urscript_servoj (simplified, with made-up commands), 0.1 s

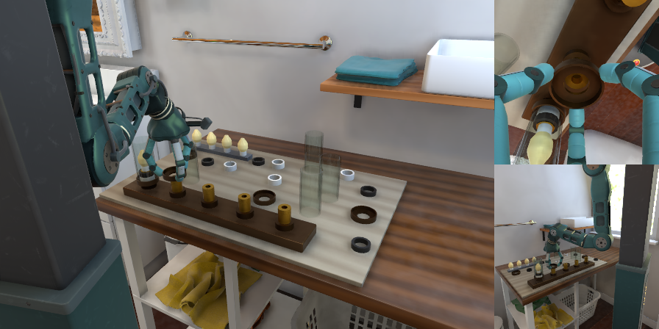R joints -9 -13 120 -18 -71 -153, 362 12 107, 0 0 -100, -95 31 0, 53, tips 0 -35 152, 30 17 152, -30 18 152. Torso joints 822. Base. Camera -407 -377 528, 87 23 -44, 23 -97 -4
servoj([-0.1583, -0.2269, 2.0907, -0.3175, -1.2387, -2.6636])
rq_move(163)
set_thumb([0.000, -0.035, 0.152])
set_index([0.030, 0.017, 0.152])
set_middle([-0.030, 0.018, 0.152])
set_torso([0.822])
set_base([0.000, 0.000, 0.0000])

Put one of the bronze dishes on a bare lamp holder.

servoj([-0.1546, -0.2305, 2.0856, -0.3159, -1.2294, -2.6648])
rq_move(189)
set_thumb([0.000, -0.024, 0.149])
set_index([0.017, 0.010, 0.148])
set_middle([-0.017, 0.010, 0.148])
set_base([0.000, 0.000, 0.0001])
